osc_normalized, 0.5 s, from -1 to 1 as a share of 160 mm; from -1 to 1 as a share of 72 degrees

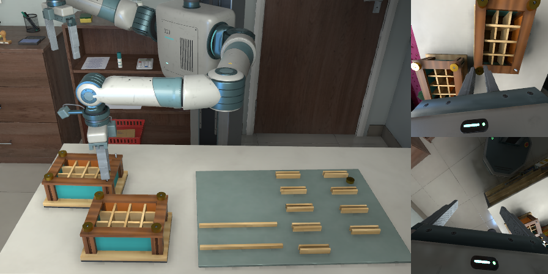R 453 -271 310, 0 0 -100, 0 100 0, 128. L 680 213 121, 0 0 -100, -66 -75 0, 25. Base. Camera 1204 1005 801, -66 -53 -52, -63 77 1

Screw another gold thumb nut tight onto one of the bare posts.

[0.000, 0.000, 0.000, 0.000, 0.000, 0.000, -1.00, 0.000, -0.004, -0.023, 0.000, 0.000, 0.000, 0.77, 0.000, 0.000, 0.000]
